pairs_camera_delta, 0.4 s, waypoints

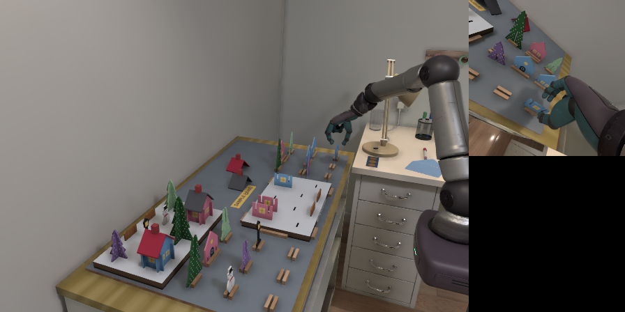R 417 -59 1517, 0 92 39, -92 -15 36, 31, tips 15 24 124, 24 70 125, 6 70 125, -10 40 66, -21 40 59. Base. Camera 631, 0 -92 -39

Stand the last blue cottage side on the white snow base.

position x=-4 y=+23 z=+6 grip=-10 thumb thumb_x=+0 thumb_y=+4 thumb_z=+0 index index_x=+0 index_y=-5 index_z=+0 middle middle_x=+0 middle_y=-6 middle_z=+0 ring ring_x=+0 ring_y=+0 ring_z=-1 little little_x=+0 little_y=+0 little_z=+0
